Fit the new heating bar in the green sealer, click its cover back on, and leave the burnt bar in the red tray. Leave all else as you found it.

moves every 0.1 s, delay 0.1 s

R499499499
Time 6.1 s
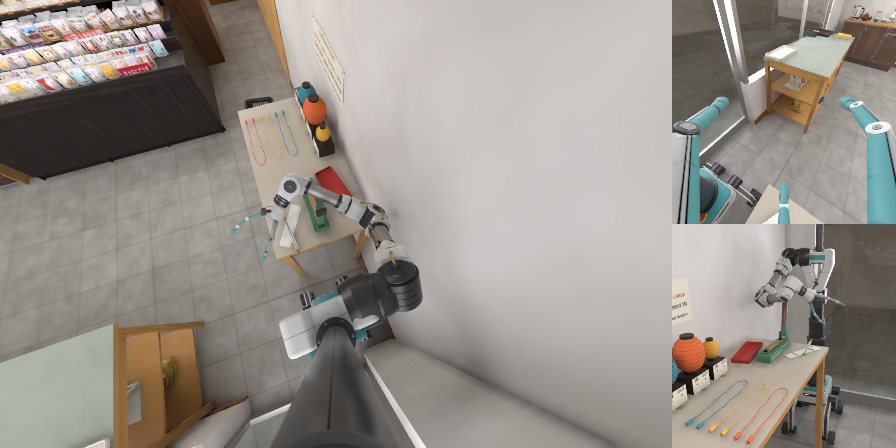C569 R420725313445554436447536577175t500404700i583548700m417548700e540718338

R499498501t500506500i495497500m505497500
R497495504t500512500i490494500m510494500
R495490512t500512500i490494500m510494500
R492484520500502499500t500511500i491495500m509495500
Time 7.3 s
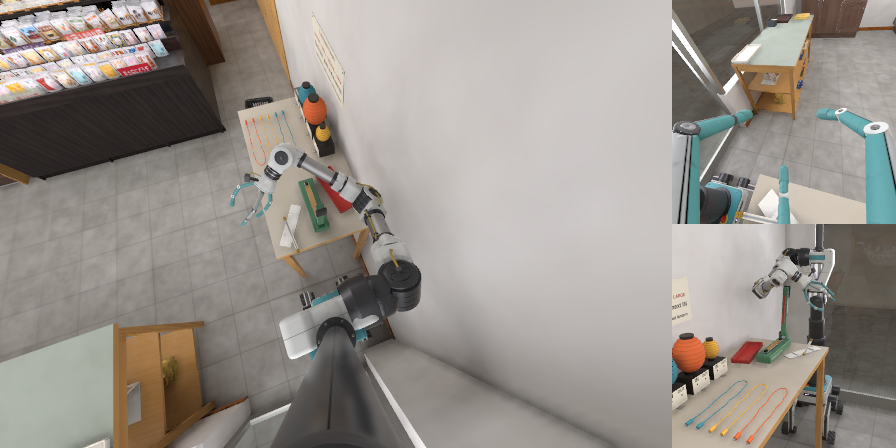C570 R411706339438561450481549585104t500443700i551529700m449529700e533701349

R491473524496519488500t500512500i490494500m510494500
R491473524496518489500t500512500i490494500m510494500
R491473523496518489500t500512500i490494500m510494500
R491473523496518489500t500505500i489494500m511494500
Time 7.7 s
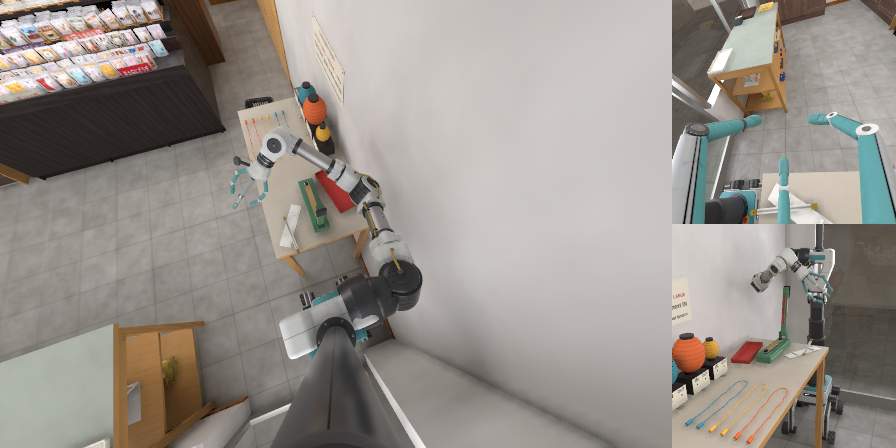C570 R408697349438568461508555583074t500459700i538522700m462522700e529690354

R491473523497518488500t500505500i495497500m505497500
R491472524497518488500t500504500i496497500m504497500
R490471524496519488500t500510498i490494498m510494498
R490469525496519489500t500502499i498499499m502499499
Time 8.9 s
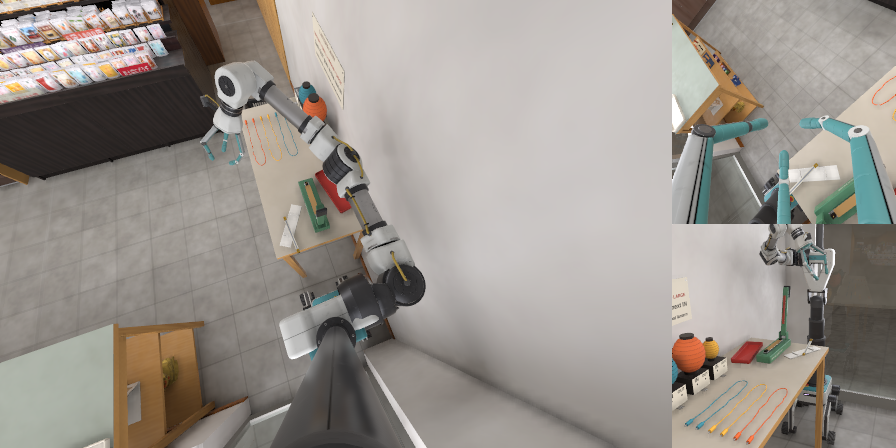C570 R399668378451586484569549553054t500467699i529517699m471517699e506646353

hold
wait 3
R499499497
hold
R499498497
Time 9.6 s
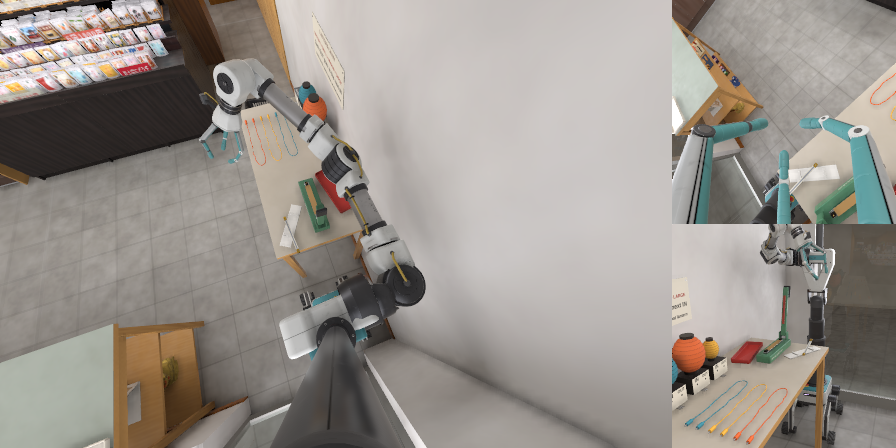C570 R399668378451586485569549553054t500467699i529517699m471517699e506646353

hold
hold
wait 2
B500503497
B501507493
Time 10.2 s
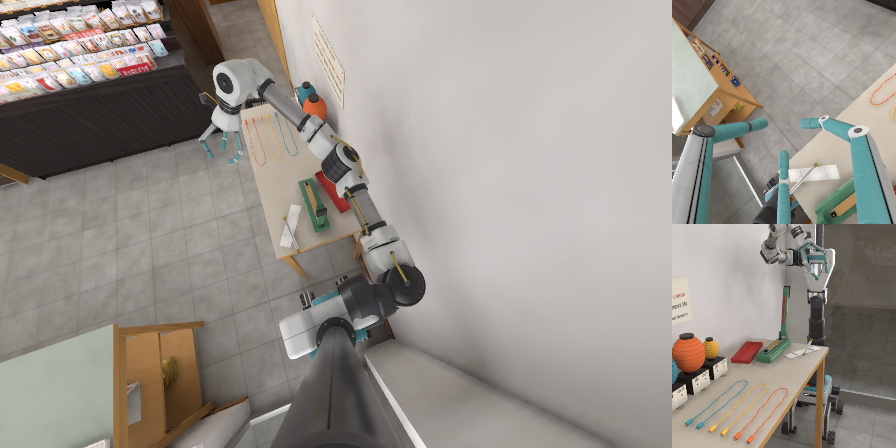C570 R399668378451586485569549553054t500467699i529517699m471517699e506646352

B502512489
B502517484
B502522479
B503526475
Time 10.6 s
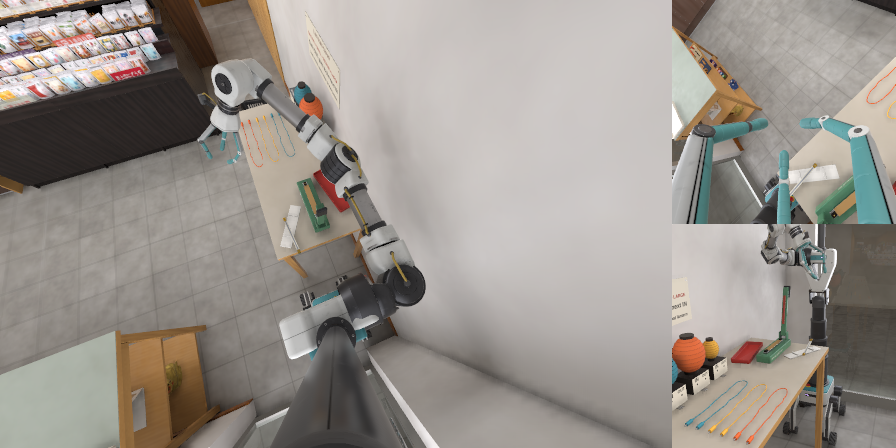C570 R398668377451586485569549553054t500467699i529517699m471517699e504645352

B504530471
B505534467
B505538463
B506542459
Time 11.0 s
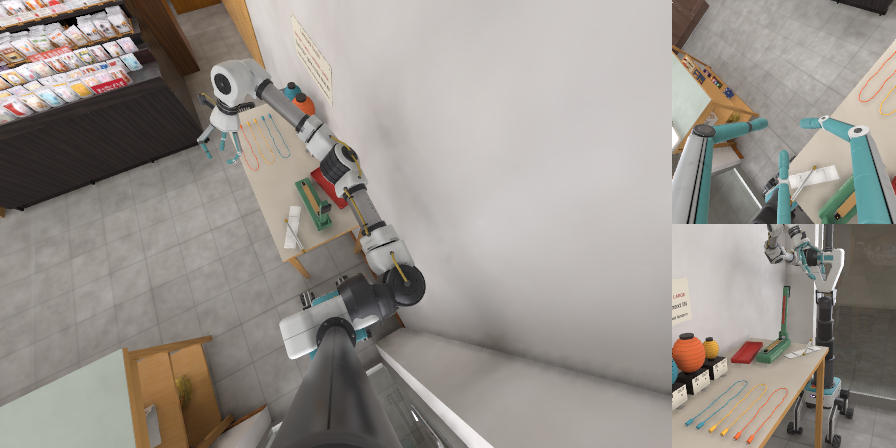C570 R398668377451586485569549553054t500467699i529517699m471517699e504645352

B507546456
B508550452
B508553449
B509556446
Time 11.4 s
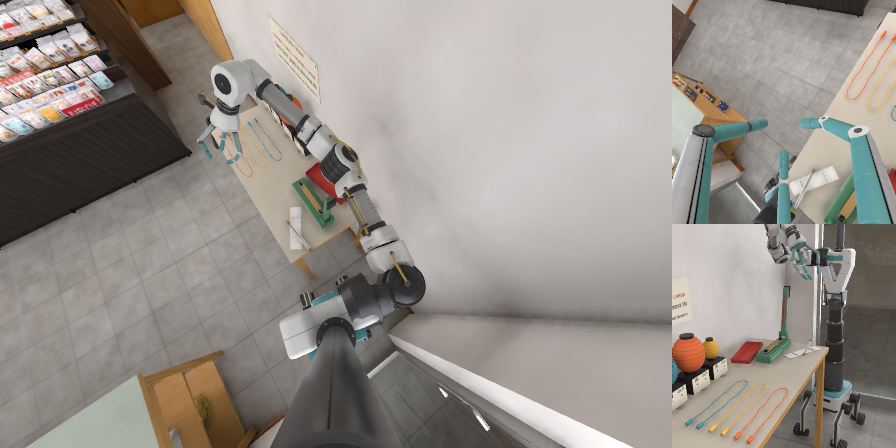C570 R397668377451586485569549553054t500467699i529517699m471517699e504645352

B509559443
B510561440
B511564437
B511566435
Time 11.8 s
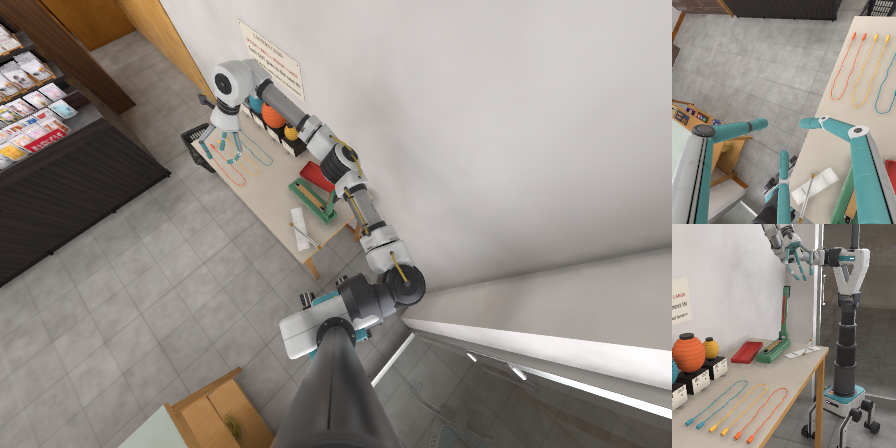C570 R398668377451586485569549553054t500467699i529517699m471517699e505645353

B511568434
B512570433
B512571431
B512572430
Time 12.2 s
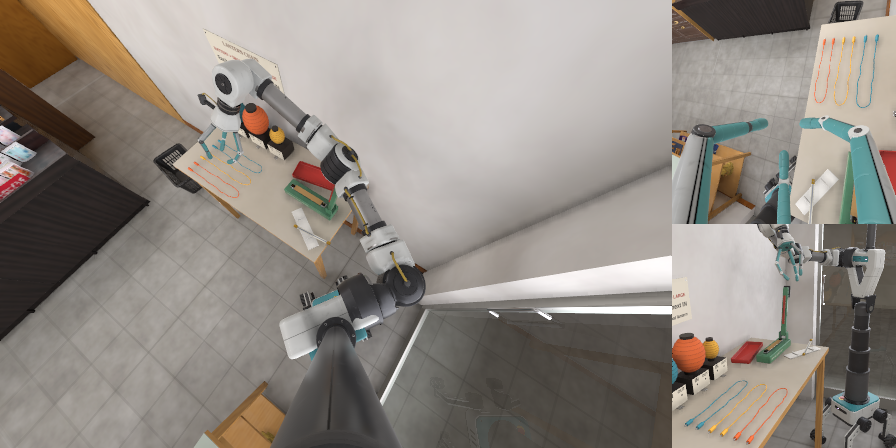C570 R398668377451586485569549553054t500467699i529517699m471517699e505645353

B513572429
B513573429
B513573429
B513573429
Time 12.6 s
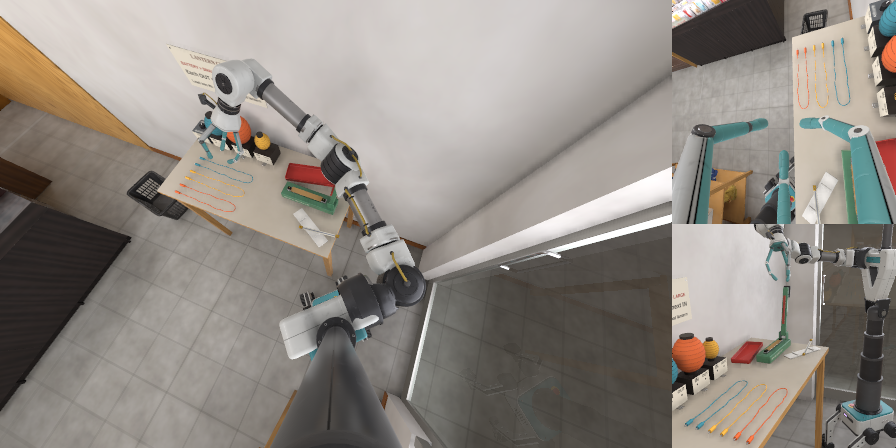C570 R398668378451586485569549553054t500467699i529517699m471517699e505646352

B513573429
B512572430
B512571431
B512569432
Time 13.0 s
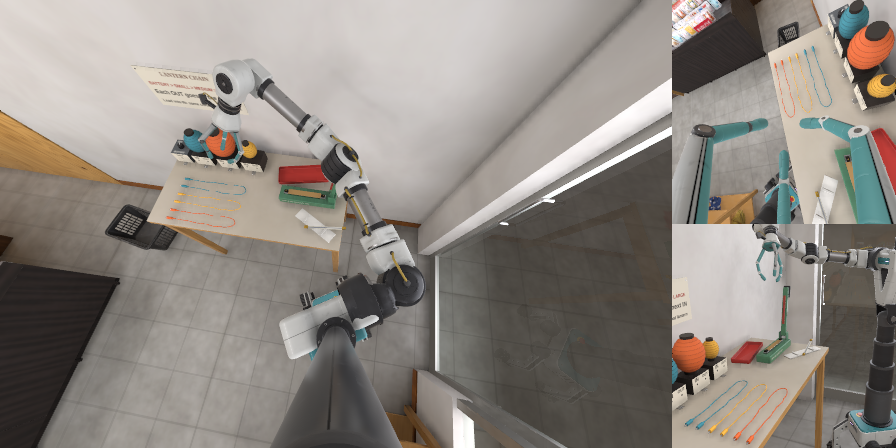C570 R399668378451586485569549553054t500467699i529517699m471517699e506646354

B511567434
B511566436
B511564438
B510561441
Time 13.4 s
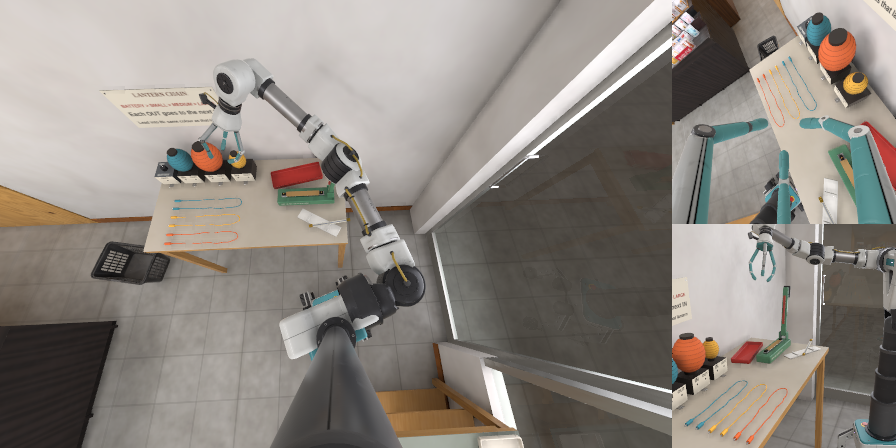C569 R399668378451586485569549553054t500467699i529517699m471517699e507646354

B509558443
B509556446
B508553449
B507549453
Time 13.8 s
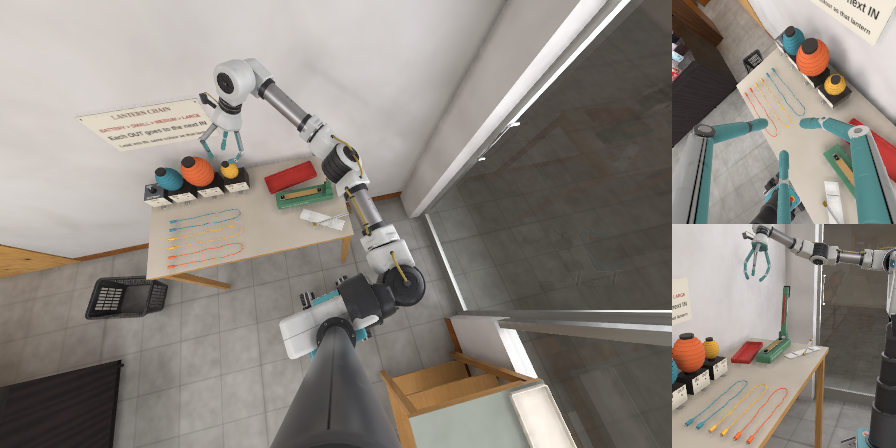C569 R399668378451586485569549553054t500467699i529517699m471517699e507646353

B507545456
B506541459
B505537463
B505534468
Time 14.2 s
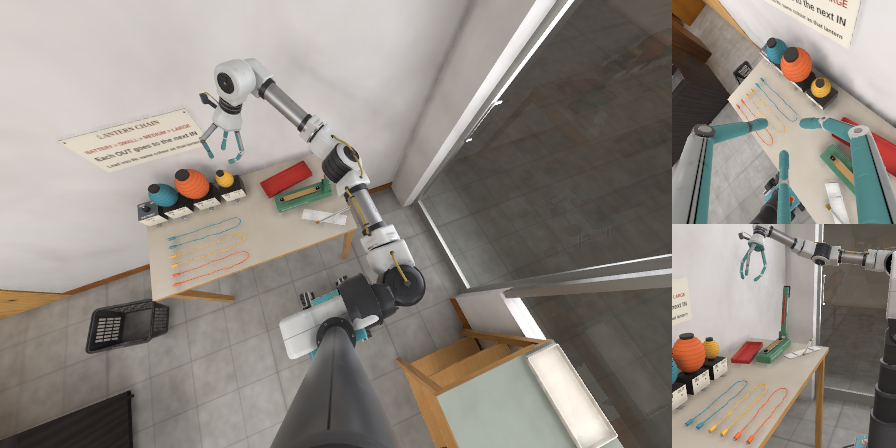C569 R400668378451586485569549553054t500467699i529517699m471517699e507646353

B504530472
B503525476
B503520480
B502516484
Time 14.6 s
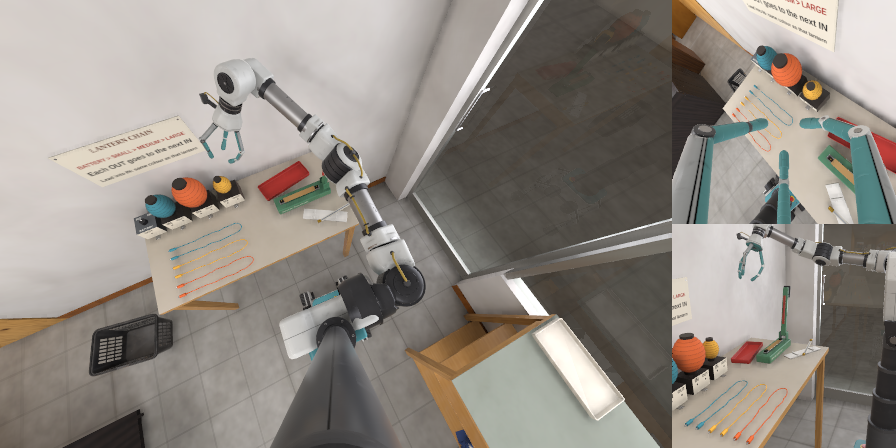C569 R400668378451586485569549553054t500467699i529517699m471517699e508646353

B501511489
B501506494
hold
hold
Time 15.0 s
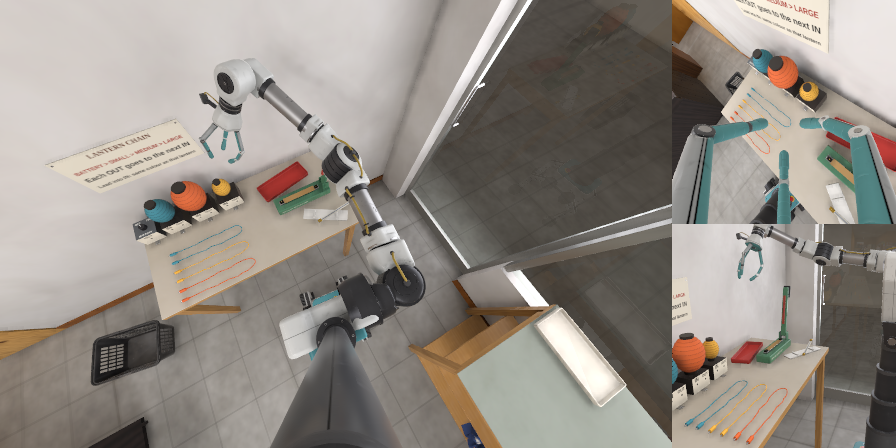C569 R400668378451586485569549553054t500467699i529517699m471517699e508646353

hold
hold
hold
hold
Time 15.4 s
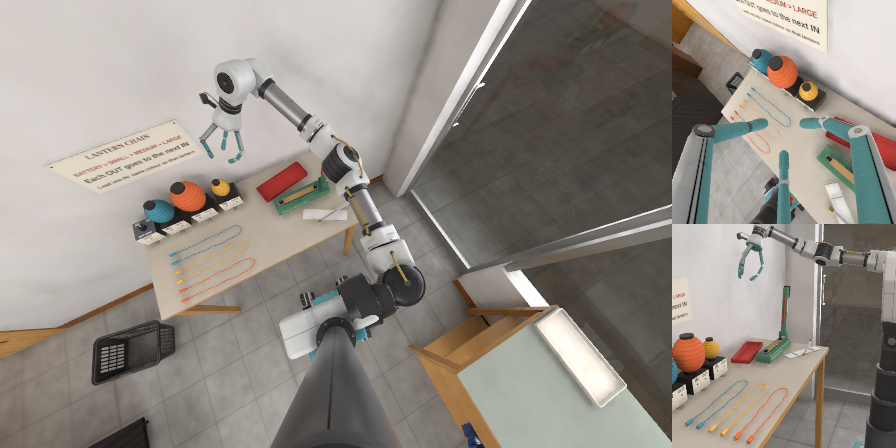C570 R399668378451586485569549553054t500467699i529517699m471517699e506646353

R501503498500501499500
R505508499500503499500
R512516501499506498500
R519524503498509497500
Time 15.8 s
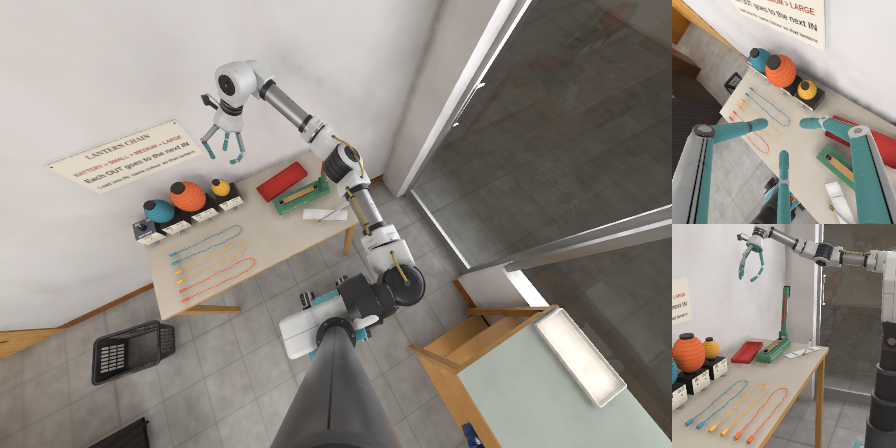C570 R401670378451586486571549552054t500467699i529517699m471517699e507647353

R525532505497514496500
R528537505497517495500
R529538505496519494500
R527537504496520493500
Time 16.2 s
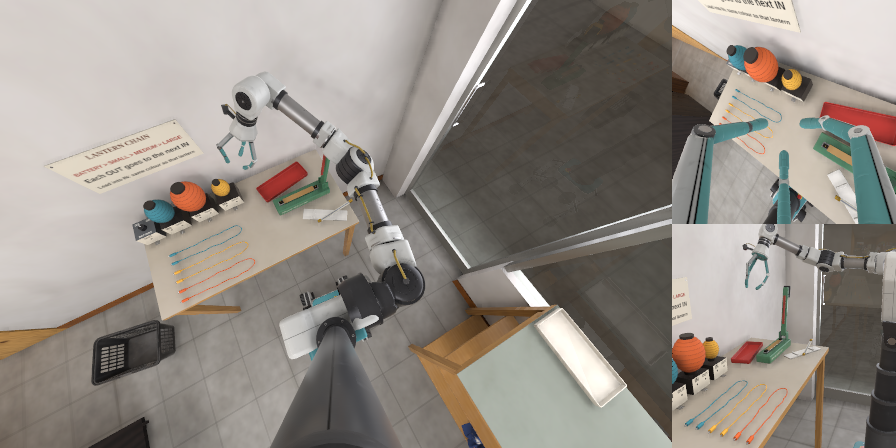C570 R410682381454588491581546537054t500467699i529517699m471517699e517655357

R525534504496521493500
R523533504496521493500
R523531504495521493500
R522530504496520493500
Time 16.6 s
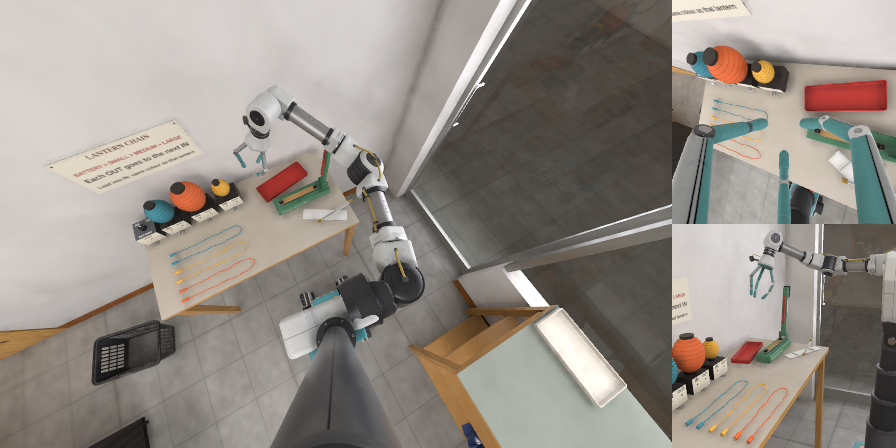C570 R420696384461592499592539508054t500467699i529517699m471517699e528662360

R521530503496520493500
R520530503496520493500
R519529503496521493500
R518530504496521493500
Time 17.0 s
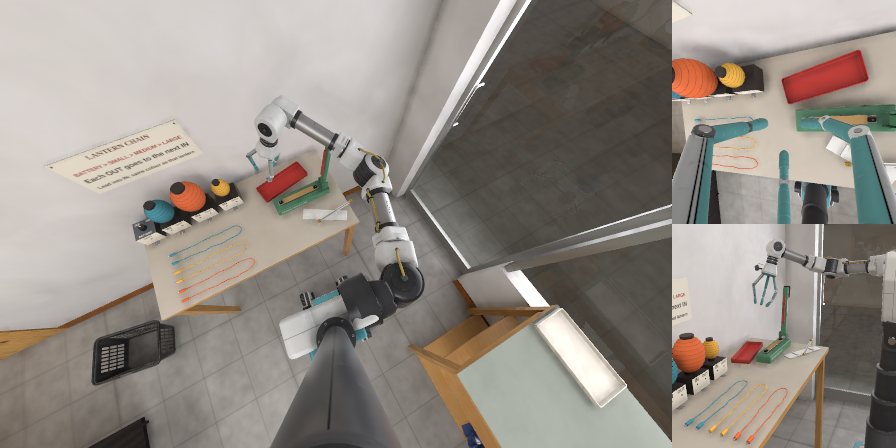C570 R427706386468595503594532486054t500467699i529517699m471517699e531665360

R517530504496521493500
R517531504496521493500
R517532503496521493500
R517533503496520493500e501514498
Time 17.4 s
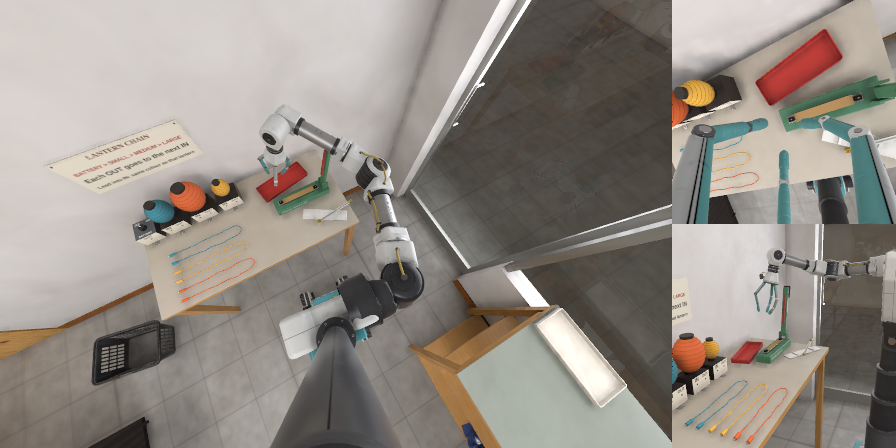C570 R435718388477597505589523460054t500467699i529517699m471517699e534669360

R516534504496520493500e500516497
R516535504496521493500
R516538504496521493500
R516540504496521493500
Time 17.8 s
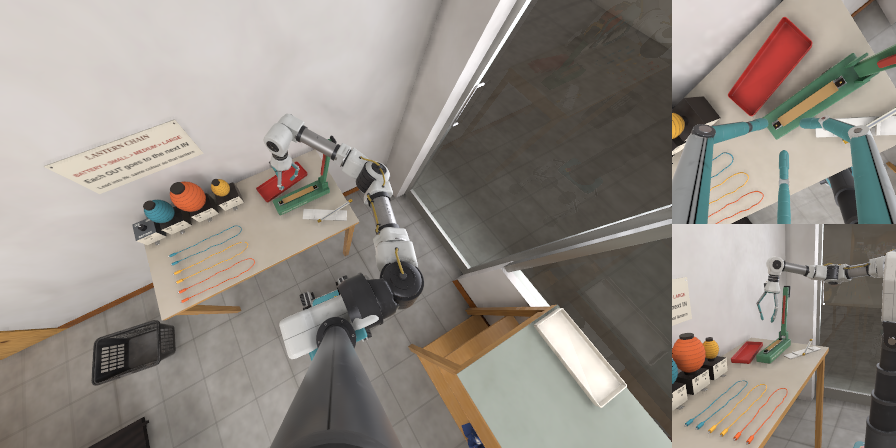C570 R441731390487599504577513437054t500467699i529517699m471517699e534674359

R516544504496520493500
R515546504497519494500
R513544503498517494500
R511538502498514496500
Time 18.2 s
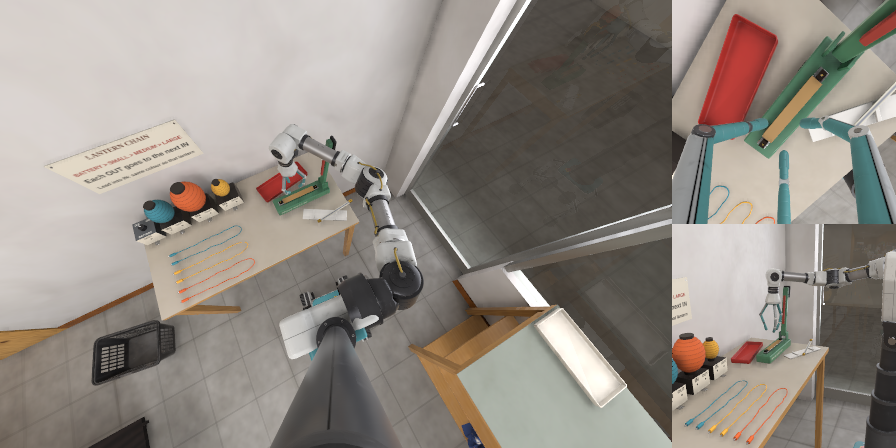C570 R448748392496600502559504419054t500467699i529517699m471517699e533680357

R508528501499509497500
R505519500499505498500
R502509499
hold
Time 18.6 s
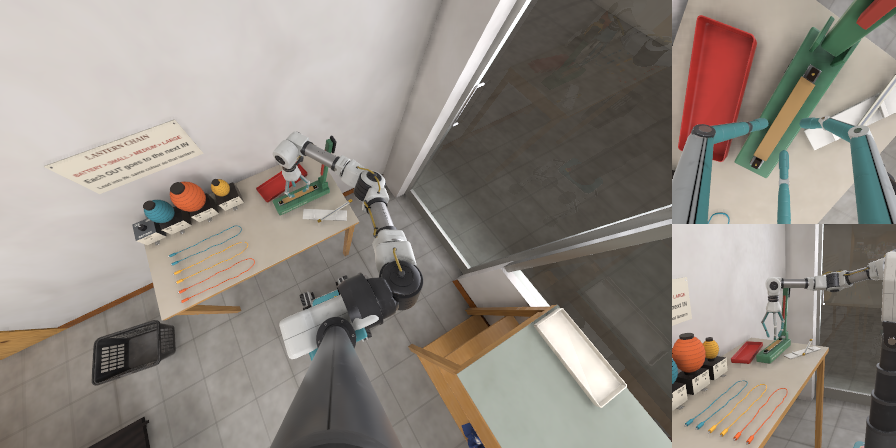C570 R451758393500600500550500413054t500467699i529517699m471517699e532684356

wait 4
R499498499
hold
hold
hold
R500501498500501500500
R500505498
R500511497
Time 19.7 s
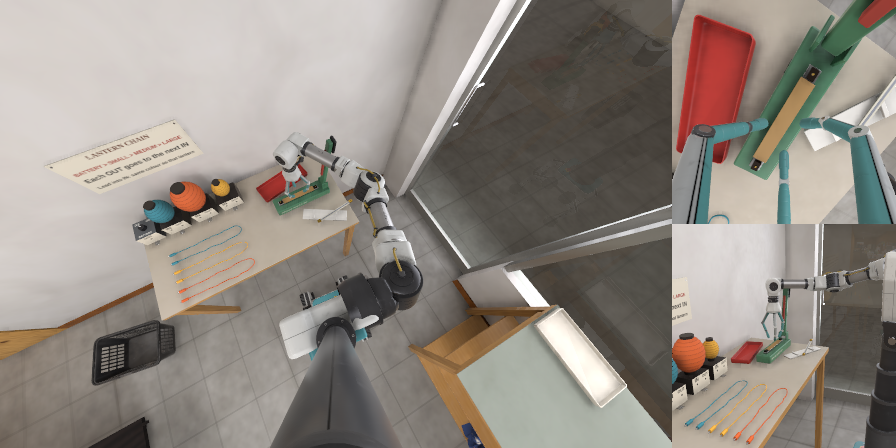C570 R451758393500600500549500413054t500467699i529517699m471517699e532685356

R500516497500501500500
R500518497
R500518498
R500515499
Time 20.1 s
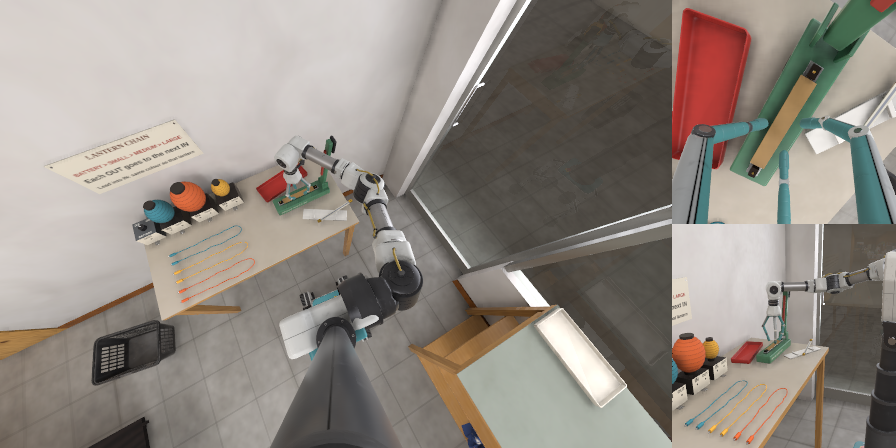C570 R451763393500600500548500413054t500467699i529517699m471517699e532687355

R500513499
R499510499
R499508498
R500505498
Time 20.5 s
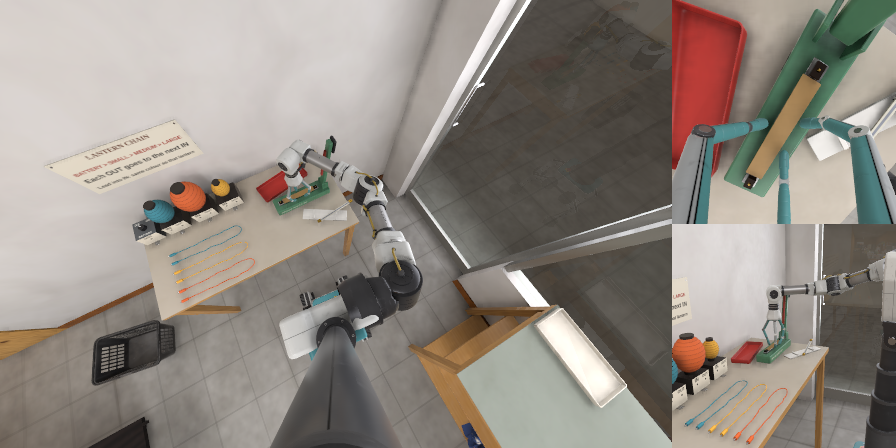C570 R451769393500600500548500413054t500467699i529517699m471517699e531690354

R500504498
hold
hold
hold
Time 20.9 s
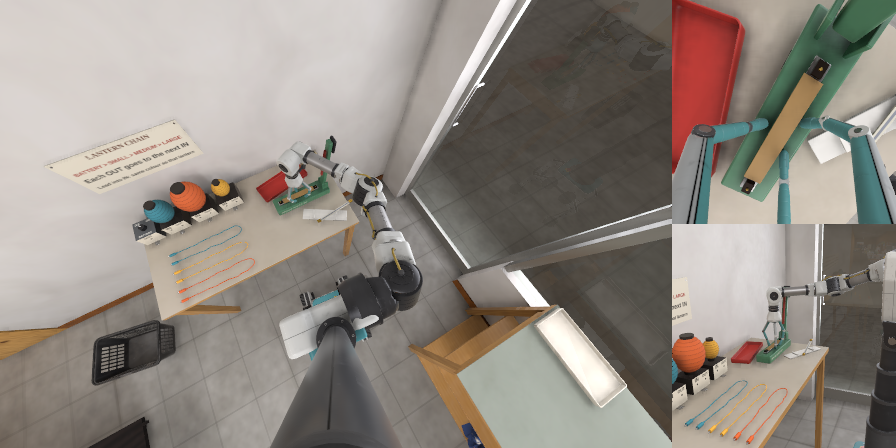C570 R451771393500600500548500412054t500467699i529517699m471517699e531690354

Rt500505500i495497500m505497500
Rt500511500i491495500m509495500
Rt500512500i490494500m510494500
Rt500511500i491495500m509495500
Rt500513495i484490494m516490494
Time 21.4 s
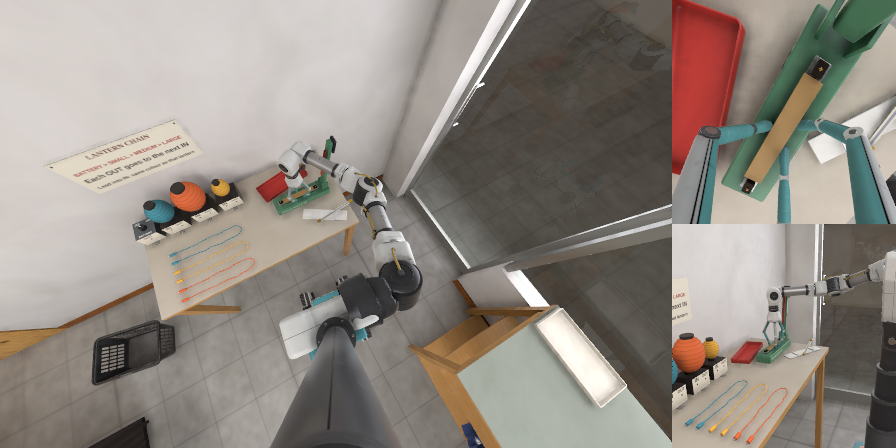C570 R451771393500600500548500413039t500474700i522513700m478513700e531690354

Rt500528488i467479484m533479484
Rt500540481i458471474m542471474
Rt500541482i469472480m531472480
Rt500542483i476470483m524470483
